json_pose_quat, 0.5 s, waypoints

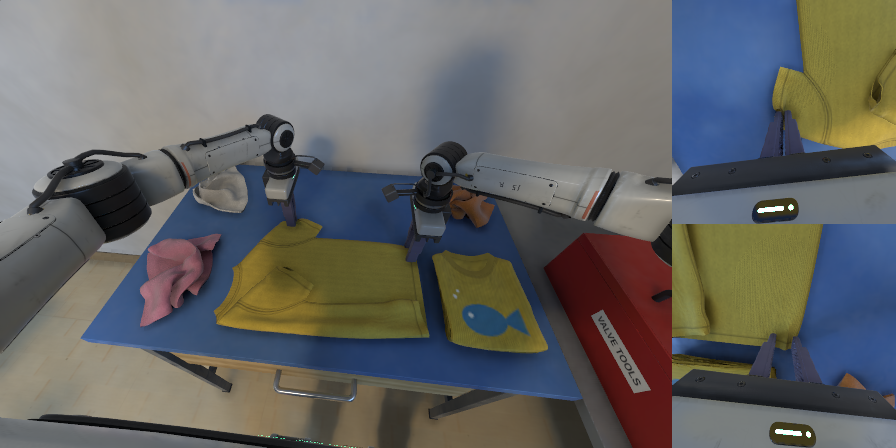R 534 -140 794, 0 0 -100, 100 0 0, 30. L 605 177 795, 1 0 -100, -100 0 -1, 5. Base. Head 6 49. Camera 147 8 1316, 66 7 -75, 10 -99 0
{"right": {"position": [0.534, -0.140, 0.794], "rotation": [0.001, -0.709, -0.706, -0.001], "gripper": 0.030}, "left": {"position": [0.605, 0.177, 0.795], "rotation": [0.002, -0.706, 0.709, -0.002], "gripper": 0.005}, "base": [0.000, 0.000, 0.000], "head": [0.101, 0.850]}

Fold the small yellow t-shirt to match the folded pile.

{"right": {"position": [0.528, -0.140, 0.792], "rotation": [0.000, -0.708, -0.706, -0.002], "gripper": 0.017}, "left": {"position": [0.605, 0.177, 0.792], "rotation": [0.001, -0.706, 0.709, 0.001], "gripper": 0.006}, "head": [0.099, 0.850]}
